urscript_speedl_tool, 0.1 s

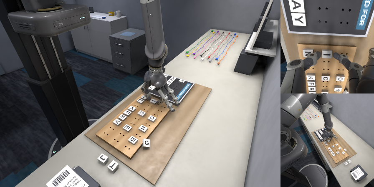R 66 544 661, 0 100 -1, 81 0 -58, 37, tips 0 -32 176, 30 124 157, 0 29 178, -30 124 157. Camera 1373, -1 60 80, 100 2 0

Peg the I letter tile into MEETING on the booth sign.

speedl(in_tool([0.000, 0.000, 0.000, 0.00, 0.00, 0.00]), a=5)
rq_move(197)
set_thumb([0.000, 0.017, 0.000])
set_index([0.000, 0.000, 0.000])
set_middle([0.000, -0.026, 0.000])
set_ring([0.000, 0.000, 0.000])
